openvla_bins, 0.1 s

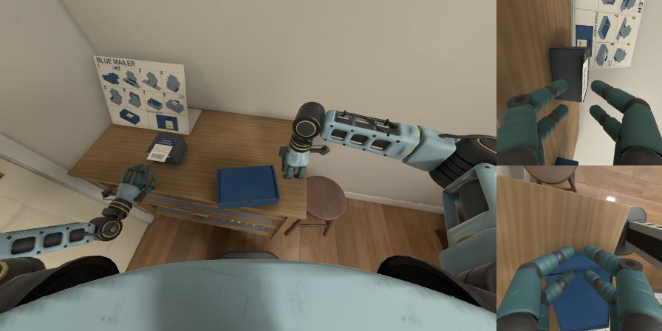R 146 23 578, -1 60 80, 2 80 -60, 10, tips 19 -13 131, 19 13 131, -19 13 131, -19 -13 131. L -384 24 630, 17 -73 66, 3 -67 -74, 28, tips 19 22 131, 19 -22 132, -19 -22 131, -19 22 131. Base. Head 0 58. Camera 1426, 0 -53 -85

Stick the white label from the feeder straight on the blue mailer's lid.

128 128 128 128 128 128 23 128 128 128 128 128 128 128 128 128 128 128 128 130 121 133 128 128 128 63 128 128 128 128 128 128 128 128 128 128 128 128 128 128 128 128 128
